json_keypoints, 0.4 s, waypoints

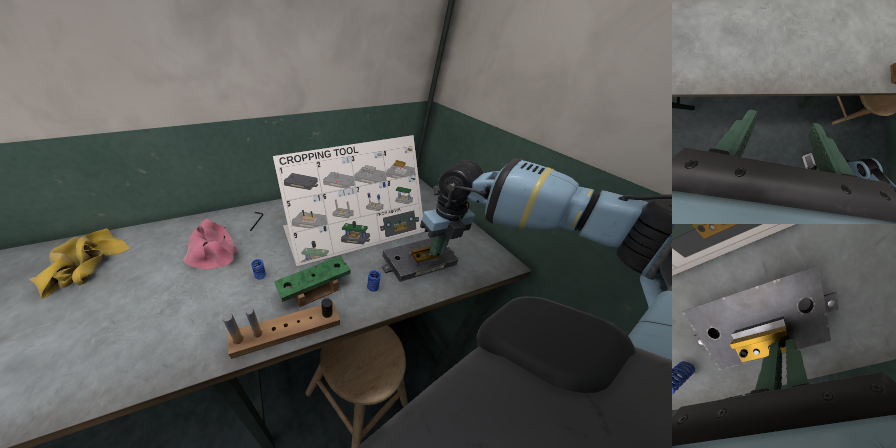R 449 -532 61, 0 0 -100, -28 -96 0, 8. L 461 329 146, 42 -20 -89, -44 -90 0, 68. Base. Head -32 39. Camera 177 -45 546, 66 -41 -63, -53 -85 0
{"right": {"points": [449.5, -532.5, 181.2, 452.8, -519.2, 61.2, 445.0, -545.7, 61.3]}, "left": {"points": [411.3, 353.8, 252.5, 442.1, 290.0, 146.1, 480.7, 368.9, 146.2]}, "base": [0.0, 0.0, 0.000], "head": [-0.558, 0.682]}

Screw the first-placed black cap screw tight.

{"right": {"points": [450.3, -531.1, 181.2, 460.9, -512.7, 61.2, 438.5, -549.0, 61.2]}, "left": {"points": [411.3, 353.9, 252.5, 442.0, 290.1, 146.1, 480.7, 369.0, 146.2]}, "base": [-0.1, -0.1, 0.000]}
